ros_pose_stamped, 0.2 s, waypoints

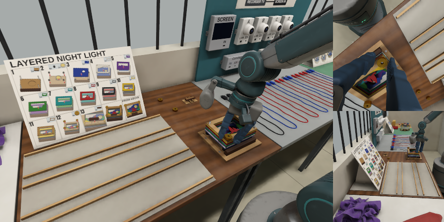R 334 90 84, 8 11 -99, 58 80 13, 33. Base. Camera -65 399 503, 78 -21 -59, -22 -97 5
pose: {position: {x: 0.3341, y: 0.0898, z: 0.0839}, orientation: {x: 0.307, y: 0.949, z: 0.062, w: 0.021}}
gripper: {position: 0.0332}
base: {forward: 0.0000, left: 0.0000, turn_left: 0.000}

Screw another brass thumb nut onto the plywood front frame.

pose: {position: {x: 0.3267, y: 0.0924, z: 0.0839}, orientation: {x: 0.056, y: 0.996, z: 0.071, w: 0.001}}
base: {forward: -0.0002, left: -0.0001, turn_left: 0.000}
